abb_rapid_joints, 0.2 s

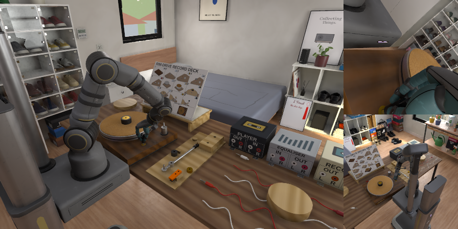R joints 46 18 28 122 25 69 -142, 330 -9 872, 0 5 -100, -34 94 5, 6, tips 13 30 104, 19 46 105, 3 50 104. Torso joints 499. Base. Camera -203 -683 1417, 66 60 -44, 66 -75 -2
MoveAbsJ [45.5,17.8,27.7,122.0,24.8,69.0,-142.1], vmax, fine, tool0;
g_MoveTo 5.6;
Set_thumb [13.5,30.1,104.0];
Set_index [19.0,46.5,104.8];
Set_middle [2.8,50.1,104.3];
Set_torso [499.5];
Set_base [0.0,0.0,0.0];

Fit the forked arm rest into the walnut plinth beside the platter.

MoveAbsJ [44.9,19.8,27.7,121.5,23.3,68.1,-143.1], vmax, fine, tool0;
g_MoveTo 0.0;
Set_thumb [15.6,48.5,96.8];
Set_index [17.1,35.0,100.0];
Set_middle [3.7,41.4,100.6];
Set_base [-0.1,0.1,0.0];
